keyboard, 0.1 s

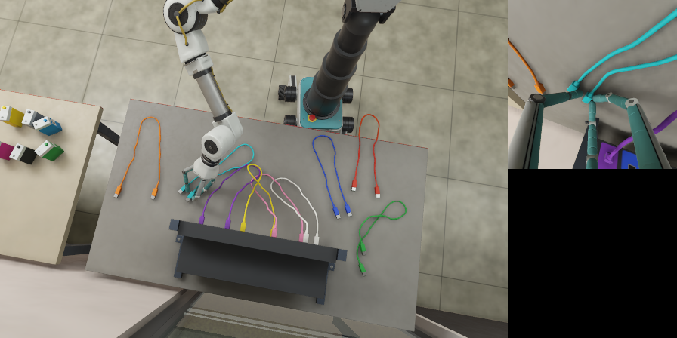R -218 1204 147, -37 81 -45, 80 3 -60, 17, tips 0 -29 199, 6 4 199, -7 4 200. Base. Camera 1218, 0 98 20, 100 0 0

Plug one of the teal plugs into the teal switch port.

> z2 index 3 0 1
